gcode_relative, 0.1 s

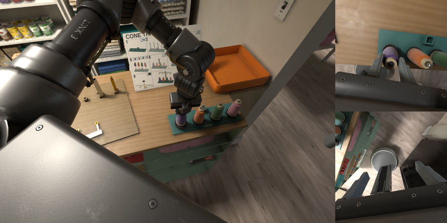R 362 -222 1269, 0 0 -100, 0 -100 0, 110. L 483 172 990, 15 11 -98, 59 -81 0, 36. Base. Head 29 54. Camera 114 36 1524, 51 29 -81, 49 -87 0

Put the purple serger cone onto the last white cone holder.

T2 G91 G1 X1.5 Y-0.4 Z0.7 A0.0 B0.0 C0.0 S0.0
